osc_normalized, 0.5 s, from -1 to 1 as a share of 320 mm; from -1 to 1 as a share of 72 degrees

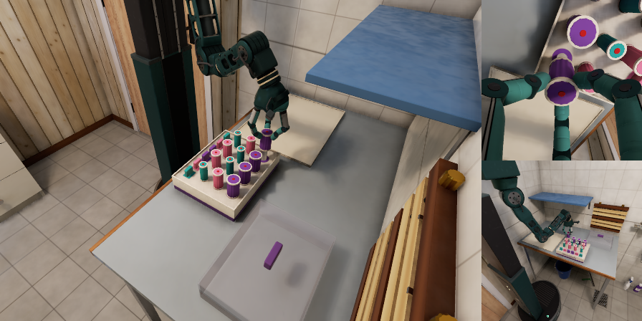R 484 -142 996, 0 0 -100, -100 2 0, 29, tips 0 -23 151, 20 11 151, -20 11 151. Base. Camera 776 -705 1468, -41 60 -68, 81 59 4

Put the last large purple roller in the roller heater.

[-0.002, 0.001, -0.050, 0.012, 0.006, 0.000, 0.81, 0.000, 0.000, 0.000, 0.003, 0.000, -0.002, -0.003, 0.000, 0.000, 0.000, 0.000, 0.000]
